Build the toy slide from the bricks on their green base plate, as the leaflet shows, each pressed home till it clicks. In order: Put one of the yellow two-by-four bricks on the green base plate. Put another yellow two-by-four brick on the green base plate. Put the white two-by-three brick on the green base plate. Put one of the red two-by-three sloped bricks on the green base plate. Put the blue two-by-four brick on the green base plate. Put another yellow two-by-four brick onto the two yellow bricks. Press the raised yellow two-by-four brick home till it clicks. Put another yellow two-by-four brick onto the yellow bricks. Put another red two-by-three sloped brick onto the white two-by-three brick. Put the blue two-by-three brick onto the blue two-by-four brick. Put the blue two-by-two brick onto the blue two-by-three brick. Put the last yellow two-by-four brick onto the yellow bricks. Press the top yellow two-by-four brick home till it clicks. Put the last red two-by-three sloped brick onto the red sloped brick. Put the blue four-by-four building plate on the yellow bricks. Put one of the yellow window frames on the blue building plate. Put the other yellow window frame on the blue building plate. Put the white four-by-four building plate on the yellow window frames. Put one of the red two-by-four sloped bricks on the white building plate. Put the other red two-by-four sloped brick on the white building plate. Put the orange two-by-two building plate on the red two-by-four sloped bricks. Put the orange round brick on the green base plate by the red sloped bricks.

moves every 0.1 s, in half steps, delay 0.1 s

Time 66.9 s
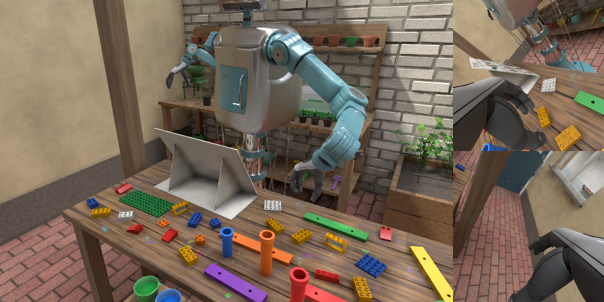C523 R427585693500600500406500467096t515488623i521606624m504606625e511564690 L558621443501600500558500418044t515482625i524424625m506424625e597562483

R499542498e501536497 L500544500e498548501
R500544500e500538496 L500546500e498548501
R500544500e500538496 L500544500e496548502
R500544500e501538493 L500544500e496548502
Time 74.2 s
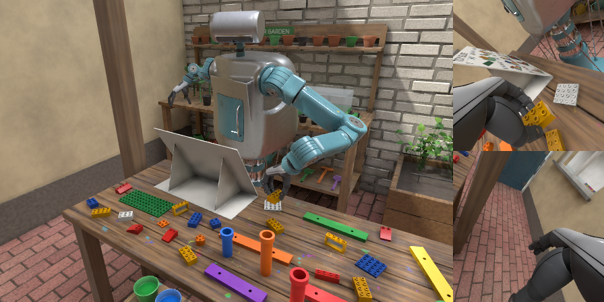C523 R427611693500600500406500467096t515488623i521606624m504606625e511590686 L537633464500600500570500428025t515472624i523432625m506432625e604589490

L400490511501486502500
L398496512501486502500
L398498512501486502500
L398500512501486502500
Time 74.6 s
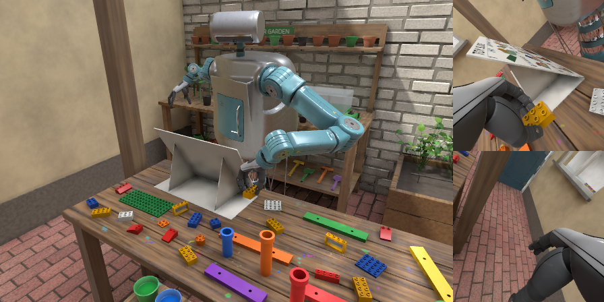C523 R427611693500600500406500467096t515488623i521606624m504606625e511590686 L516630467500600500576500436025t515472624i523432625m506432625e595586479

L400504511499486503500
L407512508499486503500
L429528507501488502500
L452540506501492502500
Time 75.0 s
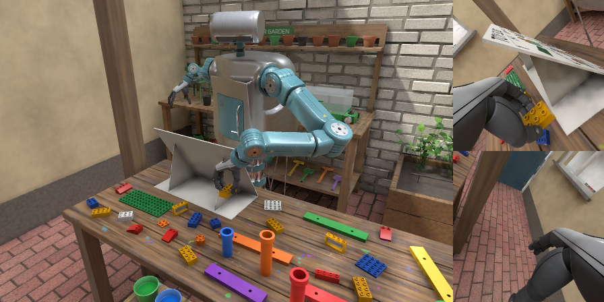C523 R427611693500600500406500467096t515488623i521606624m504606625e511590686 L496631469500600500583500444025t515472624i523432625m506432625e582588470

L476530504
L492512501498498501500
hold
hold
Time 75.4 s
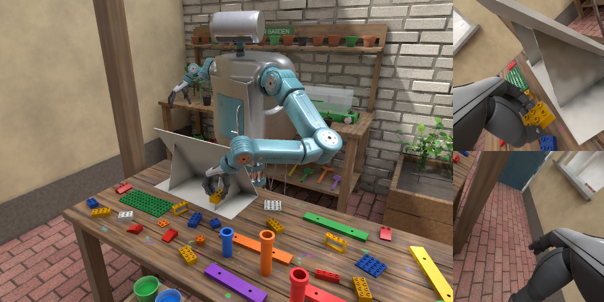C523 R427611693500600500406500466096t515488623i521606624m504606625e511590686 L489636470500600500585500447025t515472624i523432625m506432625e577593471

hold
Le502490495
Le506464480
Le508442468
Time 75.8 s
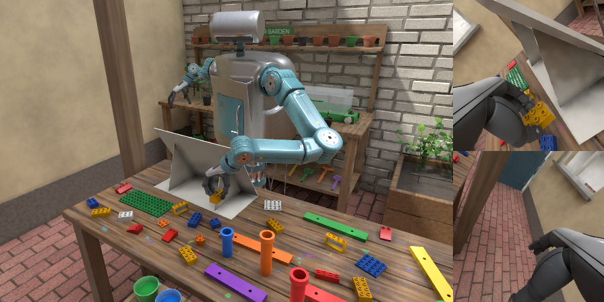C523 R427611693500600500406500467096t515488623i521606624m504606625e511590686 L489636470500600500585500447025t515472624i523432625m506432625e577592471

Le505436467
Le503442472
Le499448477
Le496454480
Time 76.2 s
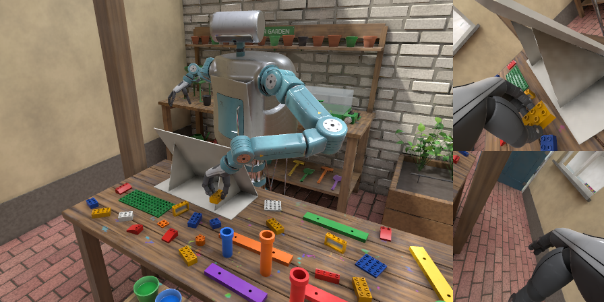C523 R427611693500600500406500467096t515488623i521606624m504606625e511590686 L489636470500600499585500447025t515472624i523432625m506432625e578581465

Le495458483
Le496464486
Le495470489
Le496472491
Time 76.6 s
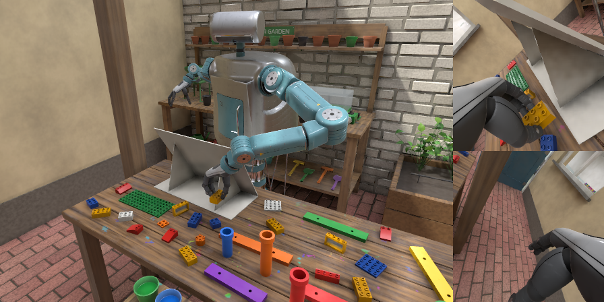C523 R427611693500600500406500467096t515488623i521606624m504606625e511590686 L489636470500600499585500447025t515472624i523432625m506432625e577572461

Le494474492
Le492476492
Le495478493
Le495478493
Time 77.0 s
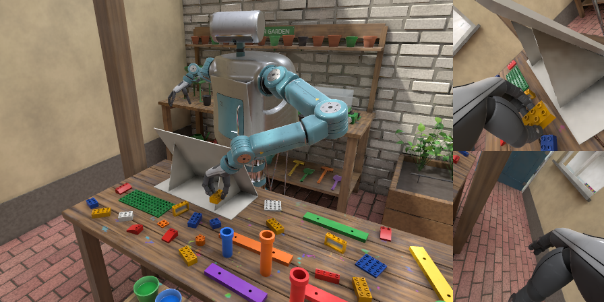C523 R427611693500600500406500466096t515488623i521606624m504606625e511590686 L489636470500600499585500447025t515472624i523432625m506432625e576566459

hold
Le493482494
Le493478494
hold
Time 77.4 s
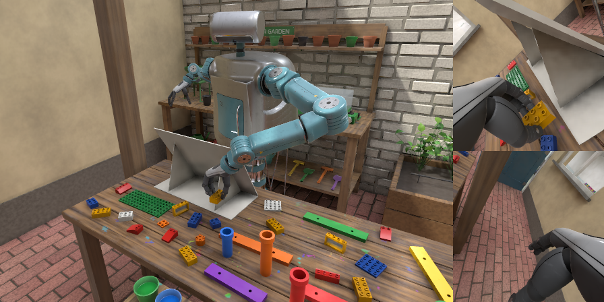C523 R427611693500600500406500467096t515488623i521606624m504606625e511590686 L489636470500600500585500447025t515472624i523432625m506432625e575563458

hold
L502502499
hold
hold
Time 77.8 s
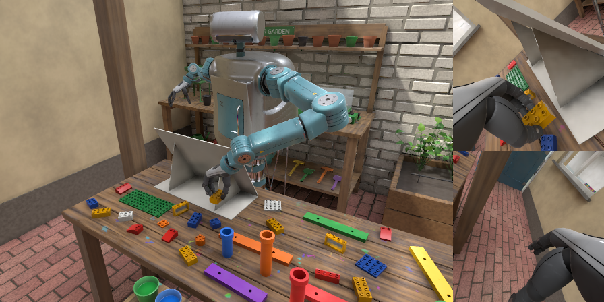C523 R427611693500600500406500466096t515488623i521606624m504606625e511590686 L489636470500600500585500447025t515472624i523432625m506432625e574561457

hold
B498503495
B494512484
B490525468
R504496498501500502500 Lt503464484i498519494 B485537453
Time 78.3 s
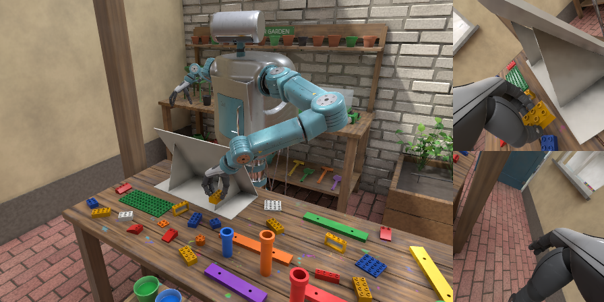C523 R431611695501600500405500468096t515488623i521606624m504606625e515590685 L488636470500600500584500445025t515472624i523432625m506432625e573561456

R503496496 B482545441
B480550434
B480553431
B480552433
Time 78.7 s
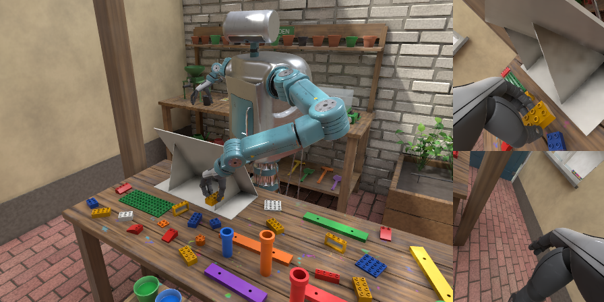C523 R467611698500600500401500485096t515488623i521606624m504606625e548590675 L486636466500600500573500432025t515472624i523432625m506432625e567561439

B482547439
B484539448
B488529461
B493518476
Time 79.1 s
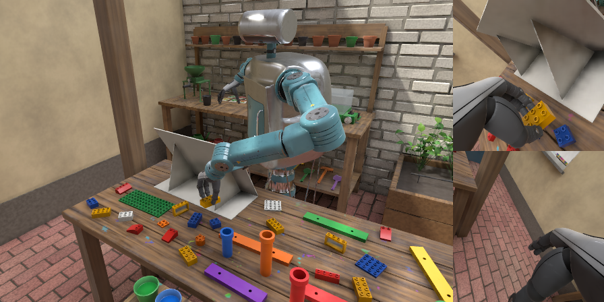C523 R506610694499600500400499503096t515488623i521606624m504606625e582590656 L482636463500600500559500420025t515472624i523432625m506432625e556561421

hold
hold
hold
hold
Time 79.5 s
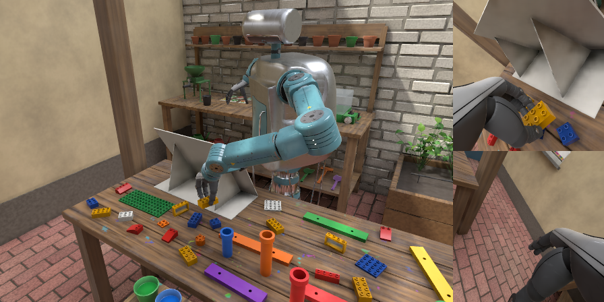C523 R515611693500600500400500508096t515488623i521606624m504606625e589590651 L480636463500600500556500417025t515472624i523432625m506432625e553561417

hold
hold
hold
L488480508500496500500
